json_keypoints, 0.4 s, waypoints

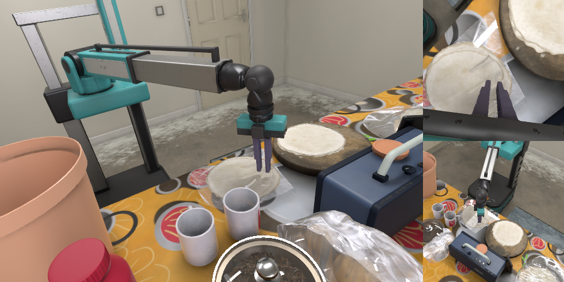R 836 358 785, 2 1 -100, 80 61 2, 15. Camera 1330 -21 1246, -79 35 -50, 47 87 -12
{"arm": {"points": [834.5, 356.2, 905.3, 822.7, 347.4, 784.9, 850.3, 368.4, 785.7]}}

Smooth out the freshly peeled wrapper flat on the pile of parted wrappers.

{"arm": {"points": [833.8, 355.8, 891.9, 822.0, 347.0, 771.5, 849.6, 368.0, 772.3]}}
